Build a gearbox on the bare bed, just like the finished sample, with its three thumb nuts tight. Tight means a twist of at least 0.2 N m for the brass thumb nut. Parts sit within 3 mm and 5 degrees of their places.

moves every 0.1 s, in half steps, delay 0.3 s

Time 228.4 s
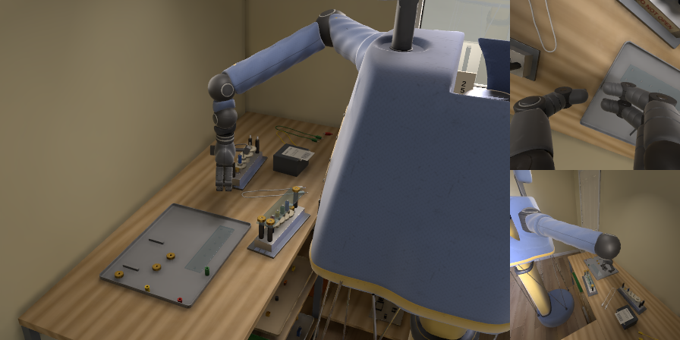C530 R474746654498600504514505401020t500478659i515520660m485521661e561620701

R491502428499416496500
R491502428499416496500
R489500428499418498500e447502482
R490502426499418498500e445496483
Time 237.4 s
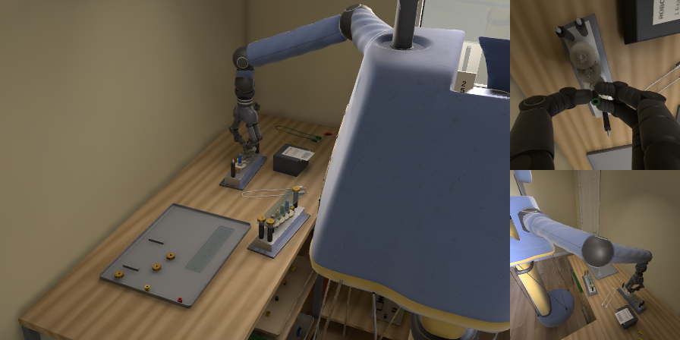C530 R491748735501600500573500431003t500485658i515509659m485513661e585615703

R499508496
R501510496498500501500e483502499
R501512498
R501522498
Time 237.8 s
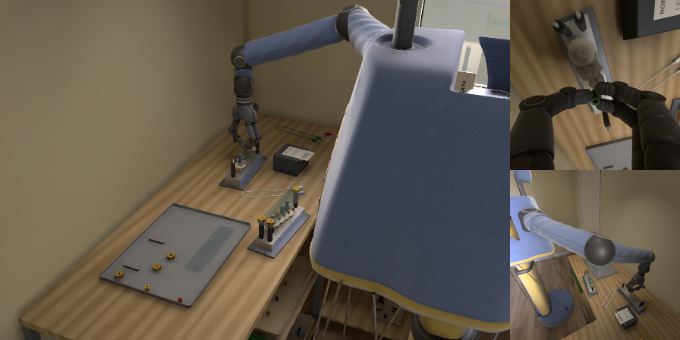C530 R490748734502600491573493432003t500485659i515509659m485512661e580617703

R501532498
R501532498
R501522498
R501510498
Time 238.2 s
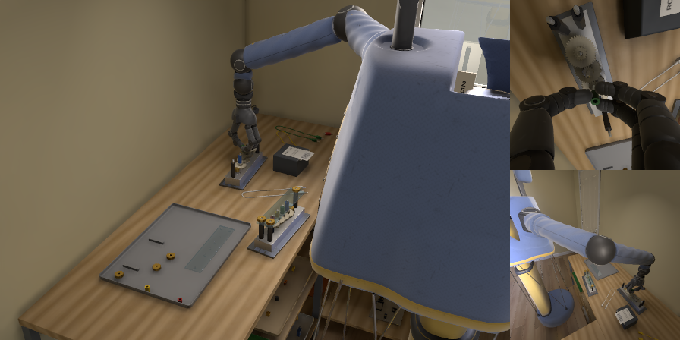C530 R490753734501600491573493432003t500485659i515509659m485512661e578618703

R501502498
hold
hold
Rt500501500m500497499
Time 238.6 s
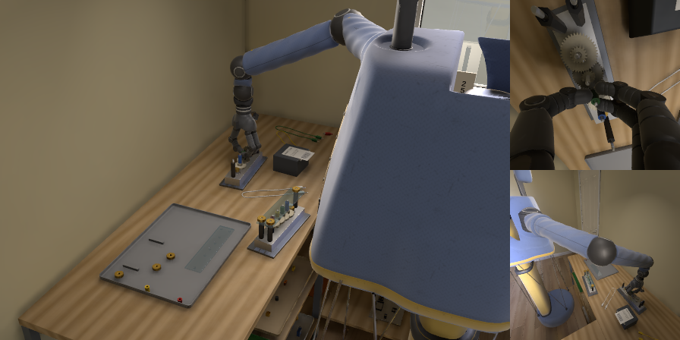C530 R490758734501600491573493432003t500485659i515509659m485512661e578619703

Rt500500501m500499500
Rt500498500i500502500m500502500
Rt500497500i500503500m500503500
Rt500496500i500505500m500504500
Rt500493499i500510500m500508499
Rt500496499m500506499
Rt500498500i500506501
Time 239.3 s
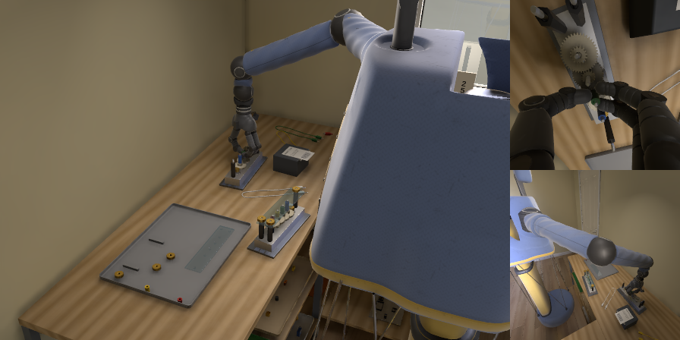C530 R490758734501600491573493432007t500483659i515511659m485515661e577619703

Ri500503501m500501500
hold
hold
hold
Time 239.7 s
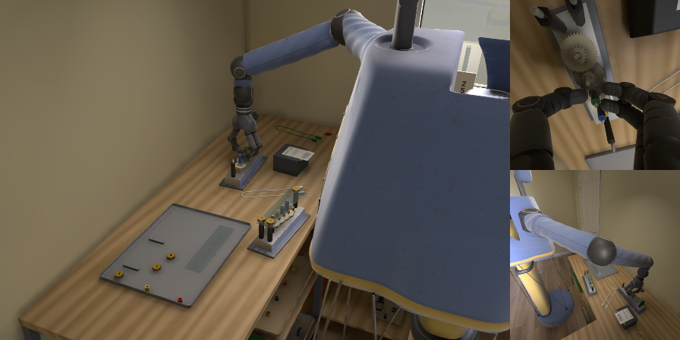C530 R490758734501600491573493432019t500478658i515519659m485521660e578619703

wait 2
R501484496
R501464498
R501444498
R503436495
R495440483
R487458464
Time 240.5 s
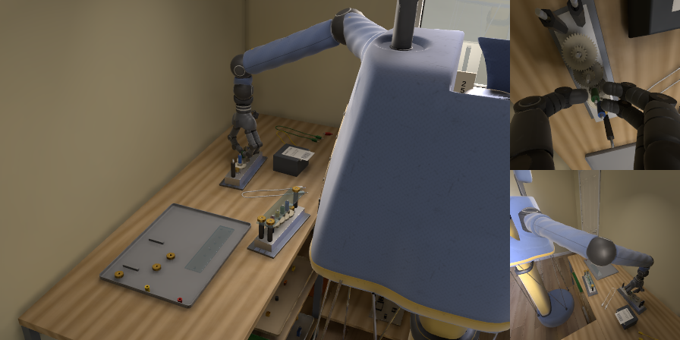C530 R490755734501600491573493432020t500478659i515520660m485521660e579618703

R474474435499498498500
R465488402500494500500e478496502
R453494378500490500500
R451500369501488502500
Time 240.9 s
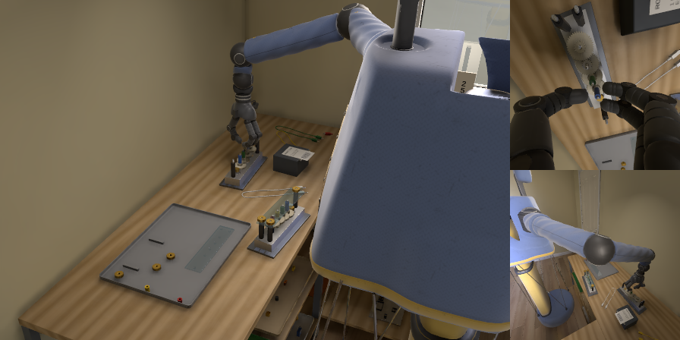C530 R489744731501600491573493432020t500478659i515520660m485521660e582615703

R449504365501486502500
R452506366501484502500e444506496
R450504367500482500500
R449504365501482502500
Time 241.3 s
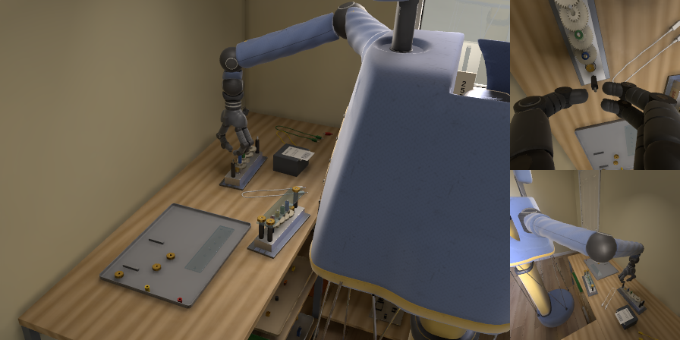C530 R478743704501600492578494437020t500478659i515520660m485521660e576615703

R449506365501482502500
R450506367501482502500e420510484
R449504365502482501500e413508480
R449504365502480501500e405510474
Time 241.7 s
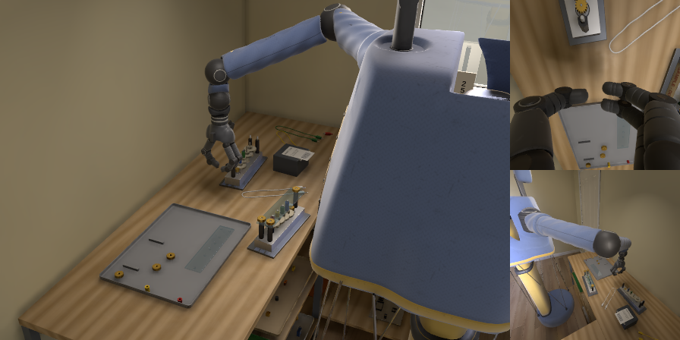C530 R468745677501600494585496447020t500478659i515520660m485521660e562616701

R449504365501480502500e401512469
R448504367501480502500
R452506366502482501500
R451504364502482501500
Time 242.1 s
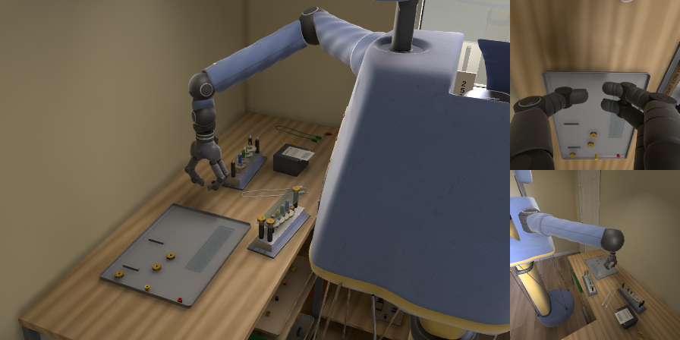C530 R457747649501600496591497460020t500478659i515520660m485521660e541617695

R449504365501482502500e394514444
R450504367500482500500
R450504367502482501500
R450506367502484501500
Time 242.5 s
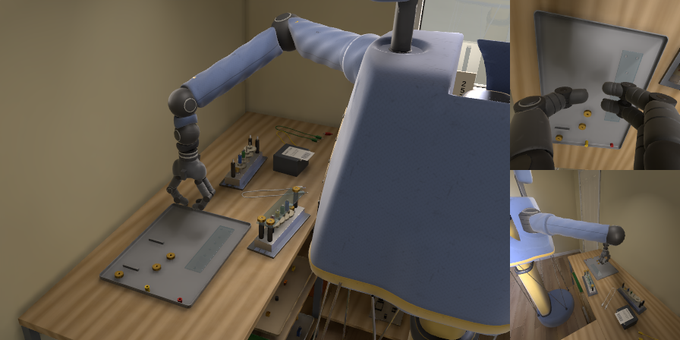C530 R447748625501600497596499471020t500478659i515520660m485521660e524620688

R450506367502484501500e398520416
R452510366500486500500e403516412
R453518368501488502500
R455530376501490502500
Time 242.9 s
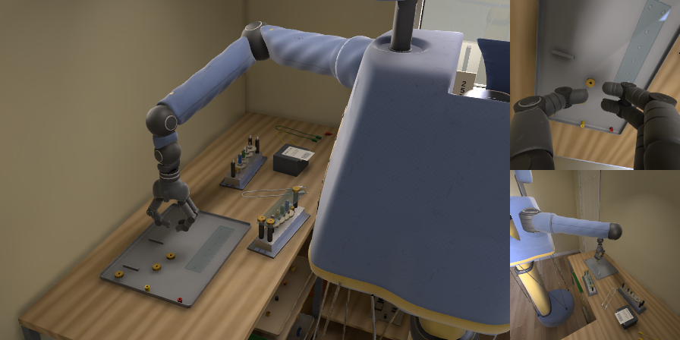C530 R436750597501600499599499483020t500478659i515520660m485521660e501624673

R463546396501492502500
R475560428
R488562460
R495552485
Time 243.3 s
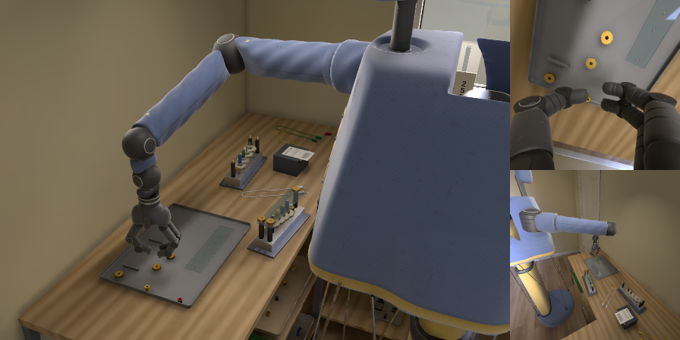C530 R425754570501600500600499492020t500478659i515520660m485521660e481628653

R499534498
R502516501
hold
R501500498
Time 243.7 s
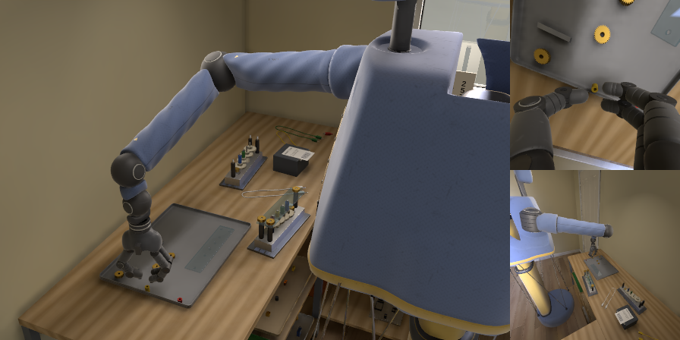C530 R422767560501600500600499494020t500478659i515520660m485521660e475637643

hold
hold
hold
hold
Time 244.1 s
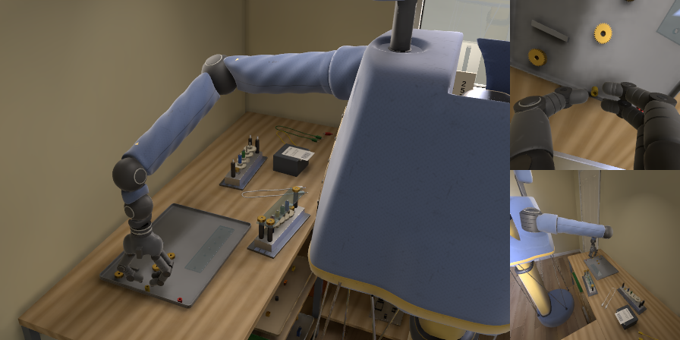C530 R422769560500600500600500494020t500478659i515520660m485521660e475639643

R499510498e496502493
R499522496
R501526496
R503522497
R501512498
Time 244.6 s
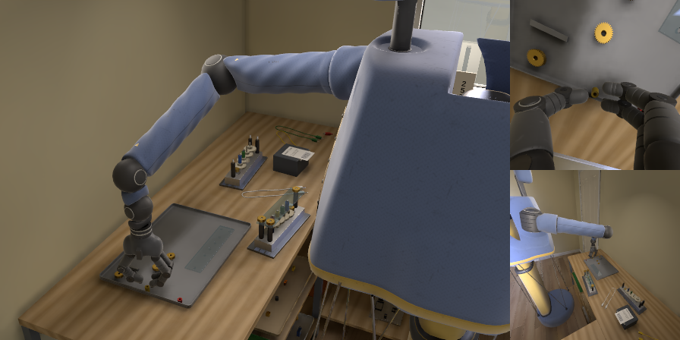C530 R421772560500600500600500494020t500478659i515520660m485521660e475640642

hold
hold
R501498498
hold
